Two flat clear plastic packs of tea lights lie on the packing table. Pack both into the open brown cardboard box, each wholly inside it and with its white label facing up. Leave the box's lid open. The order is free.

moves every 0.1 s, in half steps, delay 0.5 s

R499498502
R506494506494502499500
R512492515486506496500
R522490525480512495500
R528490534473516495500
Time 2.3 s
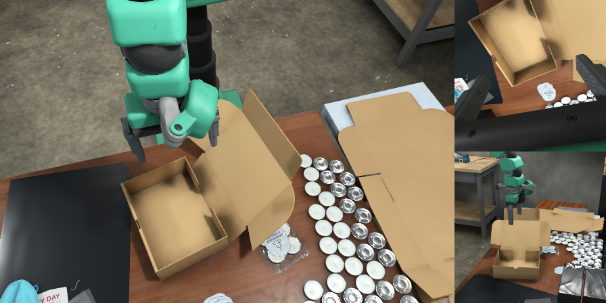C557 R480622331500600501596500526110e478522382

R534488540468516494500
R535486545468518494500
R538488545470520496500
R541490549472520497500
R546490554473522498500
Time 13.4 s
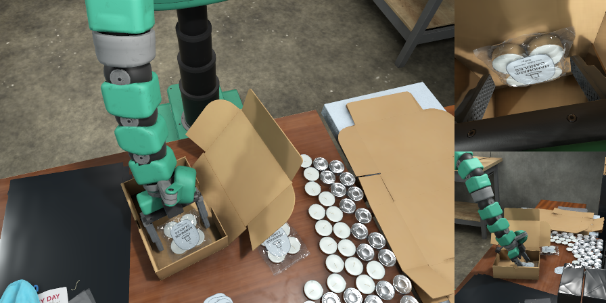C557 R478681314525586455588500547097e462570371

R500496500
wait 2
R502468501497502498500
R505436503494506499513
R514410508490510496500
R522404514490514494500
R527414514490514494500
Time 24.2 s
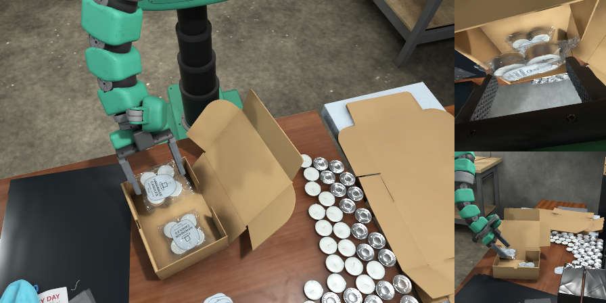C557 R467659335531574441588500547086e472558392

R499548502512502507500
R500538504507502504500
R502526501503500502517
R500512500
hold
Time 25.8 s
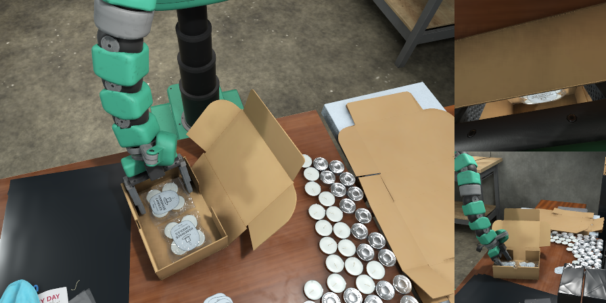C557 R467678336524586455588500547103e468564386

R481420538498500496500e518456539
R485436533e517468534
R490454524498498499500e509476524
R493476512e496484510
hold
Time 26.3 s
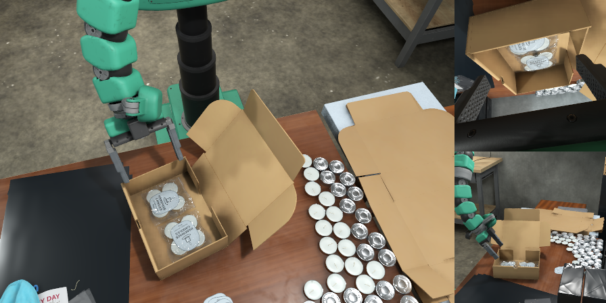C557 R461655345527581448589501546110e472548397

hold
hold
hold
hold
hold
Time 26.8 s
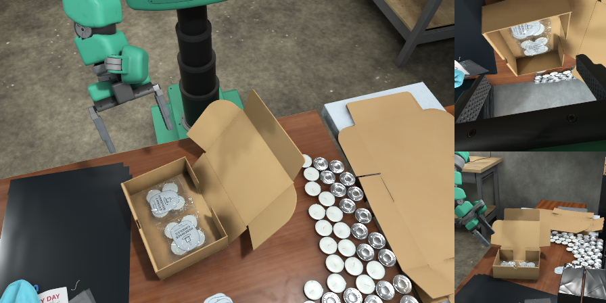C557 R458643351528580446588500547110e475543402

hold
hold
hold
hold
hold
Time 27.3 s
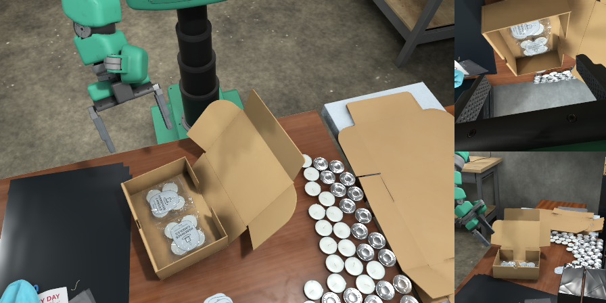C557 R458643351528580447588500547110e474543402

hold
hold
hold
hold
hold
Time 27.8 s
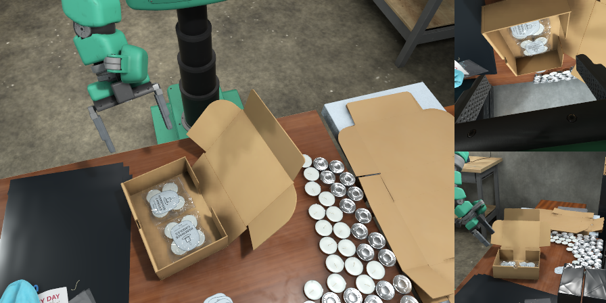C557 R458643351528580447588500547110e474543402

done
